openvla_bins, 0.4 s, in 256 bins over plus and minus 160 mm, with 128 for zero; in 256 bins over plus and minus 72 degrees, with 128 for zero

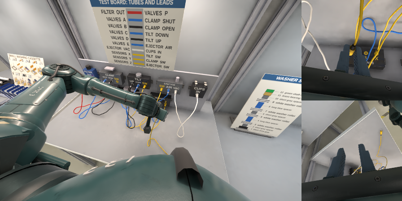R 482 198 238, -28 46 84, -69 52 -51, 28. L 47 76 543, 30 28 91, -84 -38 39, 11. Base. Head 15 45. Camera 589, 0 -71 -71

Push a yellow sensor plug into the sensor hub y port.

128 128 128 128 128 128 66 135 119 208 132 110 108 0 128 128 128 128 128
